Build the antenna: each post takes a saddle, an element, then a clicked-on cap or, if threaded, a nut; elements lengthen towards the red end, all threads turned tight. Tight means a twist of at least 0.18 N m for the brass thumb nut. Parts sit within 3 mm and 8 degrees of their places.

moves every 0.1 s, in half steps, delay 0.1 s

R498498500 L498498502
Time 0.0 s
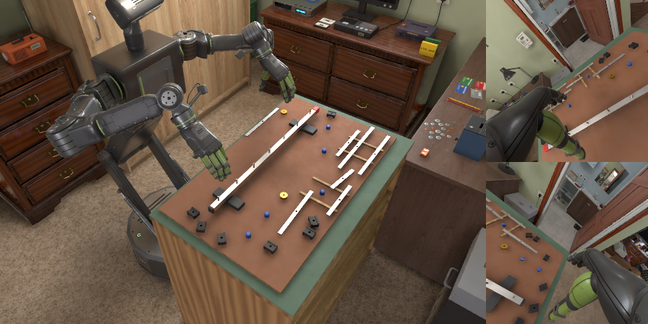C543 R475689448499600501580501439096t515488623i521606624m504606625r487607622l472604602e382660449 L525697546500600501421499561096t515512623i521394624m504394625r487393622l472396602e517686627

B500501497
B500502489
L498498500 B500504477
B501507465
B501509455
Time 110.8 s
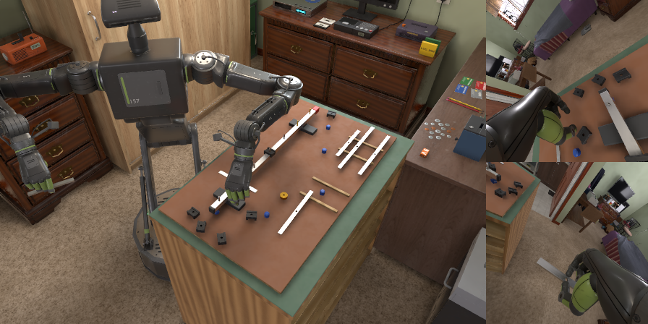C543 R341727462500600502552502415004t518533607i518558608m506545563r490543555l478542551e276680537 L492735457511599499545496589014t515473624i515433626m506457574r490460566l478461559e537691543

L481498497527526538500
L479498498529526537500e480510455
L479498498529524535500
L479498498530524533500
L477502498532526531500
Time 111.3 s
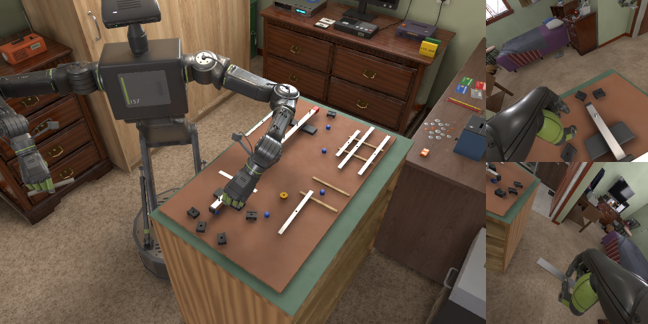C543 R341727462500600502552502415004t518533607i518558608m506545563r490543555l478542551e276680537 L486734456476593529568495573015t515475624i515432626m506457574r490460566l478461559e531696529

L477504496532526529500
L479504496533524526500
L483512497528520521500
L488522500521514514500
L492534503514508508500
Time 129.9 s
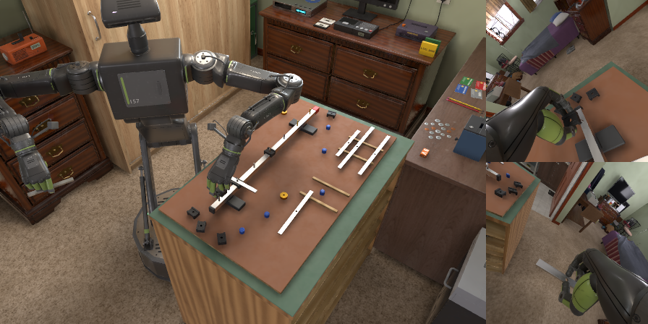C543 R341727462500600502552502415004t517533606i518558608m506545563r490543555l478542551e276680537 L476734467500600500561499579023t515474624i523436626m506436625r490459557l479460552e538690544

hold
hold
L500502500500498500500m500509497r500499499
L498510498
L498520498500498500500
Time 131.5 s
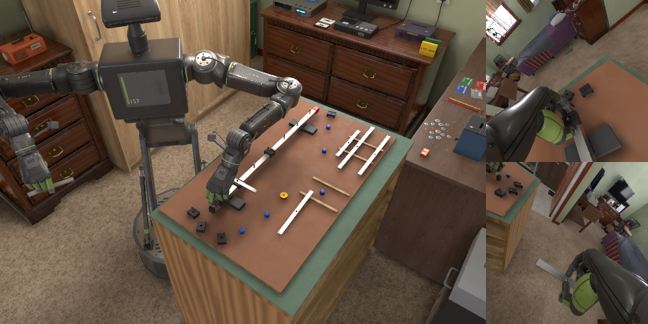C543 R341727462500600502552502415004t517533606i518558608m506545563r490543555l478542551e276680537 L475746466500600501560500580023t515474624i523436626m506436625r490458556l478459551e537694544

Lt501484496i499509498m500507498r500499500
L500494502500502500500t500494499i500503499m500502499
L500486502500500500500t500501500i500499500m500499500r500501500
L500474502t500503500i500497500m500497500r500501500
L500456502t500505500i500495500m500495500
L500444502t500507500i500491500m500492500r500500503l500500503
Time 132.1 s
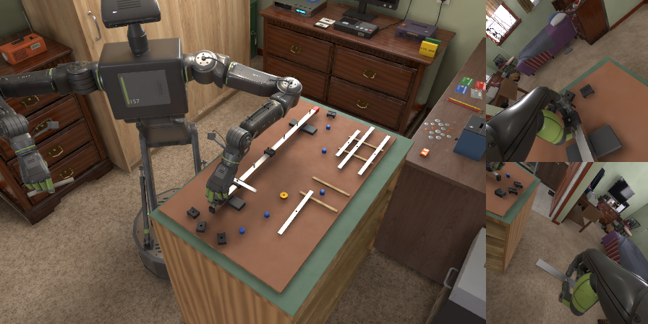C543 R341727462500600502552502415004t517533606i518558608m506545563r490543555l478542551e276680537 L475742466500600501560499580028t515477625i524434626m506433626r490458556l478459551e537693544

L500452502t500503500i500493500m500494500r500501504l500501503
L501466504r500501507l500501504
L500482502l501501504
Lt500499500r500501504l500500503
Li500501500r500500502l500500502
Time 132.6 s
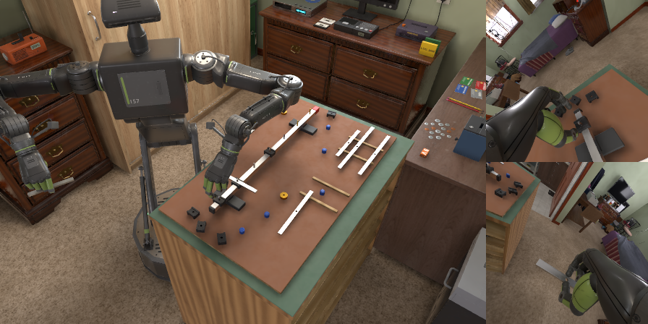C543 R341727462500600502552502415004t517533606i518558608m506545563r490543555l478542551e276680537 L475733466500600501560499580039t515480625i524426626m506426626r490459564l479460556e538691543

Lr500500502l500500502
B500500501
B500500508
B500500520
Ll501501501 B500500534
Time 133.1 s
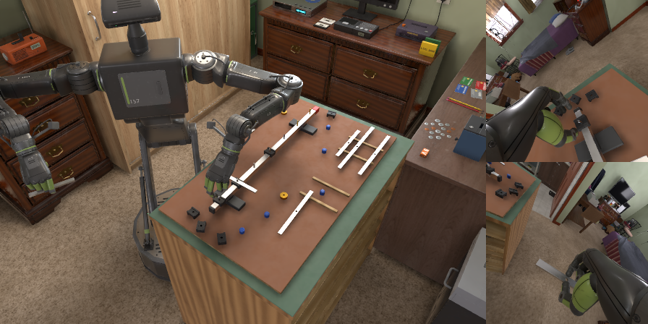C543 R344727460500600502555502416004t517533606i518558608m506545563r490543555l478542551e277680533 L478733468500600501558499581038t515480625i524427626m506426626r490460566l478460559e538691547

B500500547
B501500558
B501500566
B501501570
B500501571
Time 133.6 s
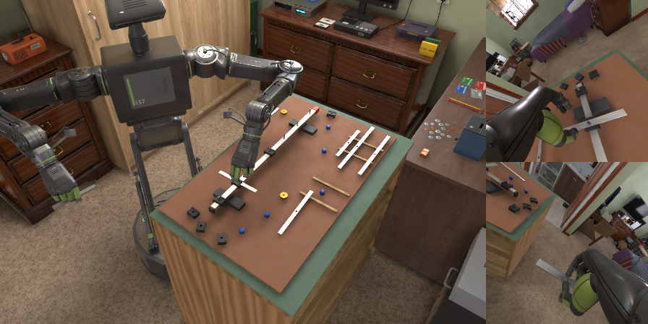C543 R371727448499600502572502431004t517533606i518558608m506545563r490543555l478542551e289680505 L499734486500600501538499592038t515480625i524427626m506426626r490460566l479461560e540691576

B500500569
B500500566
B501500559
B501500549
B500500536
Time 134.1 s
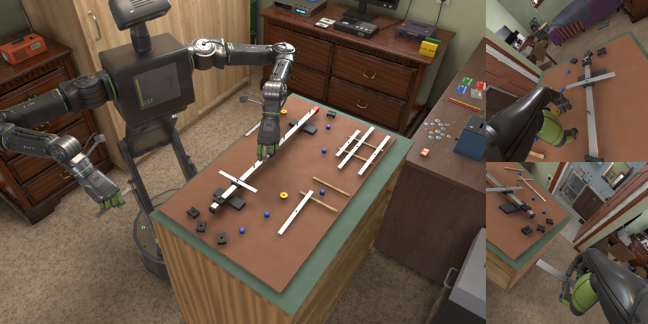C543 R401727443499600501586502450004t517533606i518558608m506545563r490543555l478542551e308680478 L517734510500600501516499599038t515480625i524427626m506426626r490460566l479461560e535691607

B500500523
B500500510
hold
hold
hold
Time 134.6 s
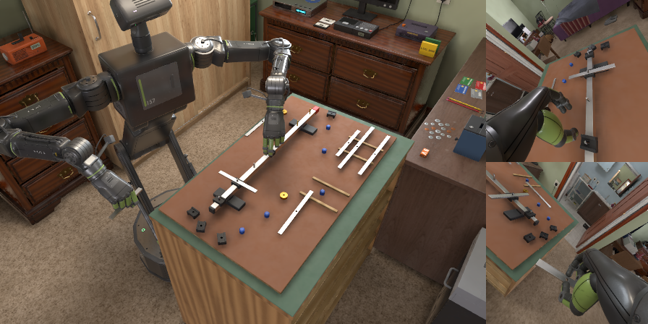C543 R406727443499600501588502453004t517533606i518558608m506545563r490543555l478542551e312680474 L519734515500600501511499599038t515480625i524427626m506426626r490460566l479461560e534691613

hold
hold
R509500506500494500500
R522502510500486500500
R541504515500476500500
R560508519500466500500
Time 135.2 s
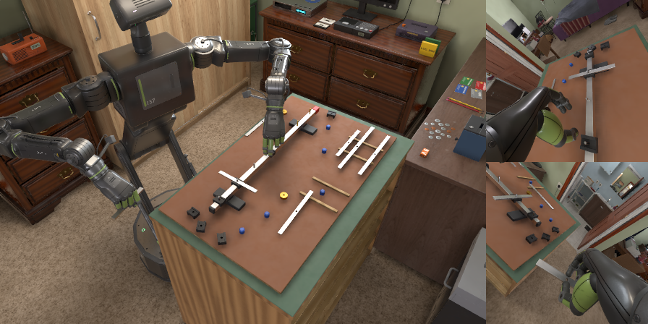C543 R409727444499600501592502460004t517533606i518558608m506545563r490543555l478542551e316680471 L519734515500600501511499599038t515480625i524427626m506426626r490460566l479461560e534691613

R576510527500456500500
R585512529500450498500
R589514530500448498500
R589514532500448498500
R589514532498448500500e600508455
